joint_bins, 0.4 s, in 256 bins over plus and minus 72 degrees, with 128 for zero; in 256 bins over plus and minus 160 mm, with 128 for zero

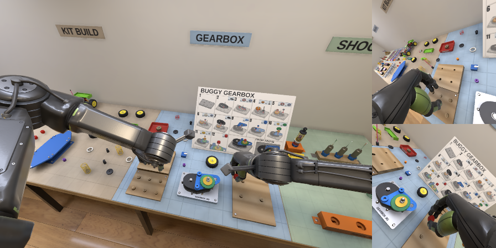R joints 88 41 -107 120 42 -64 80, 454 -93 112, -1 0 -100, 97 26 -1, 10, tips 15 34 124, 24 59 125, 6 59 125, -10 42 56, -22 42 51. L joints 101 37 -120 123 -121 91 -42, 430 193 128, 0 -2 -100, -68 -73 2, 27, tips 15 -26 124, 24 -68 125, 6 -68 125, -10 -40 66, -22 -39 59. Torso joints 446. Base. Camera 106 17 624, 74 16 -65, 21 -98 0

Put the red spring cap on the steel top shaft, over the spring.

125 106 132 121 128 117 137 0 128 128 128 128 128 128 128 128 128 128 128 128 128 128 128 128 128 128 128 128 128 128 71 128 128 128 128 128 128 128 128 128 128 128 128 128 128 128 129 128 128 128
